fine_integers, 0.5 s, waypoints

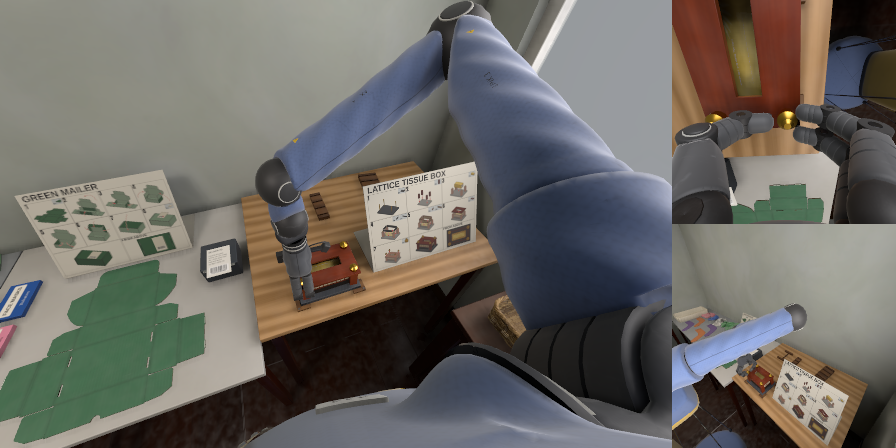R 506 -59 931, 0 0 -100, -99 12 0, 24, tips 0 -24 158, 15 23 160, -15 22 160. Base. Head -19 48. Camera 131 -31 1588, 63 -22 -75, -33 -94 0
50630,-5864,93097,20761,-23504,1,2385,0,-2380,15821,1517,2267,16002,-1517,2245,16040,0,0,0,-3374,8360

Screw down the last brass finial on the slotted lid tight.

50397,-5684,93145,29245,-11297,-11,2347,0,-2369,15823,1517,2280,15993,-1517,2226,16052,5,7,7,-3316,8323
